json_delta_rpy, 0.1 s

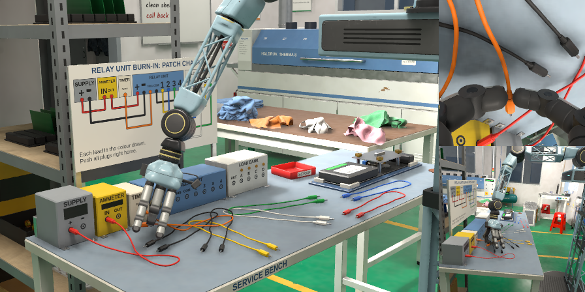R 660 346 43, -1 37 -93, -82 52 22, 4, tips 0 -17 159, 30 102 174, 0 11 160, -30 102 174. Base. Camera -629 1091 571, 78 -59 -21, -61 -79 -1

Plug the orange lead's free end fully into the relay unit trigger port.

{"arm": {"position": {"x": 0.1, "y": 0.2, "z": 0.7}, "grip": 0.00, "thumb": {"thumb_x": 0.0, "thumb_y": -1.0, "thumb_z": 0.6}, "middle": {"middle_x": 0.0, "middle_y": 1.9, "middle_z": 1.1}}}
